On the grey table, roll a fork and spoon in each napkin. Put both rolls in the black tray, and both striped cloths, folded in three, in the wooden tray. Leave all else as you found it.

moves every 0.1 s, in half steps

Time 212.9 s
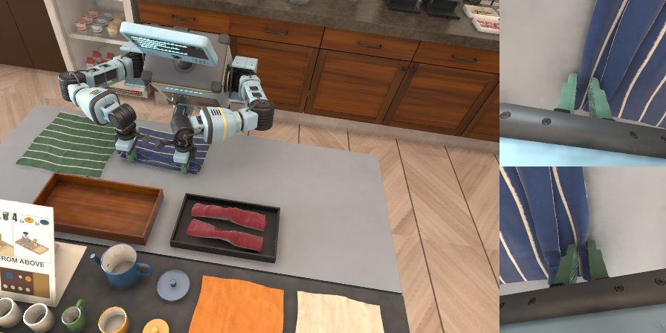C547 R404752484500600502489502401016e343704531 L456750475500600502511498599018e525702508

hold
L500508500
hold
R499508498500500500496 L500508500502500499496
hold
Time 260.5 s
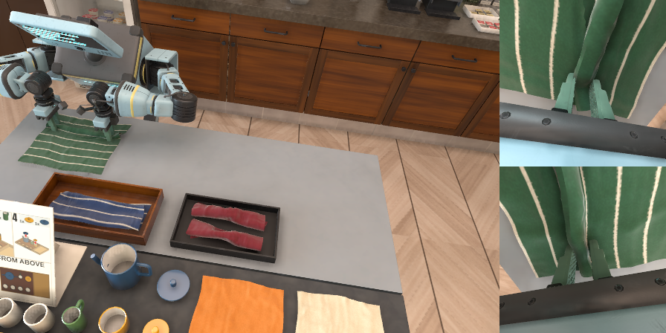C547 R317752521500600500488500401021e241705537 L375750512500600500511500599022e451704513

hold
hold
R500506500500500500496 L500506500502502499495
hold
L500508500
hold
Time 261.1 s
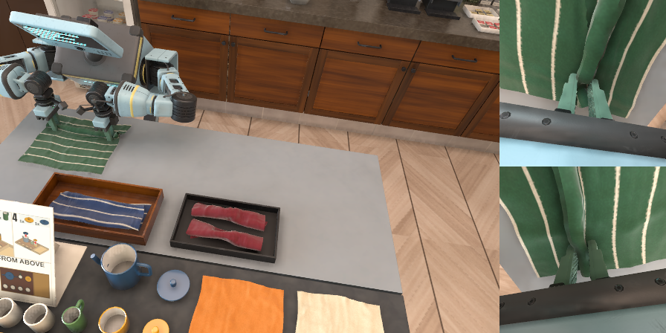C547 R317752522500600500488500401017e241705537 L374750512501600500512500599017e451704513

R499506498500500500495 L501508502500500500496
hold
L500506500
hold
R499506498500500500497 L500508500502500499496
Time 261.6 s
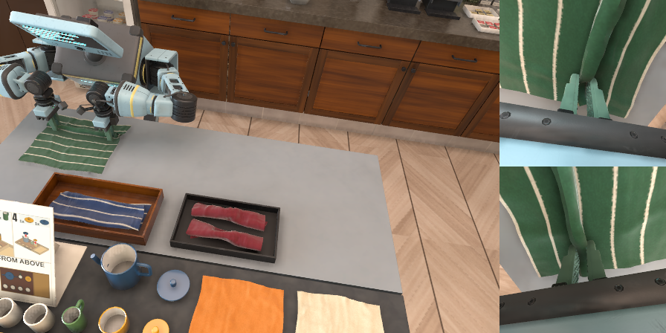C547 R317752522501600500488500401011e241705537 L374750512500600499512501599011e451704513

R499506498500500500497
R499506498500500500497
hold
L500508500502500499496
hold
hold
L500506500
hold
L500508500
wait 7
L500506500
hold
L500508500
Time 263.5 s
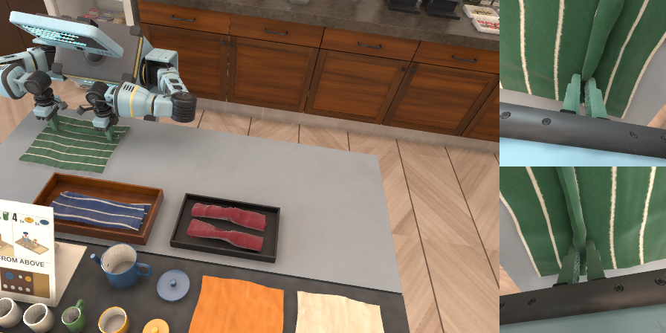C547 R317752521501600500488500401011e241705537 L374750512501600500512500599009e451704513

hold
hold
hold
hold
hold
hold
hold
L500506500
hold
L500508500
hold
hold
hold
hold
hold
hold
hold
L500506500
hold
L500508500
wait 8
L500506500
hold
L500508500
hold
hold
hold
R500508500498500501495
hold
R499506498500500500495
R499506498500500500495
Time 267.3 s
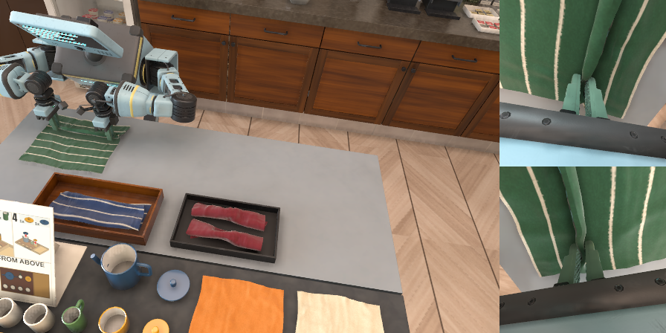C547 R317752522501600500488500401009e241705537 L374750512501600500512500599009e451704513

R499506498500500500495
L500506500
hold
L500508500
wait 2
R499498498 L500498500
R499490498 L500488500501500502500
R501478497498500501500 L499476498498498501500
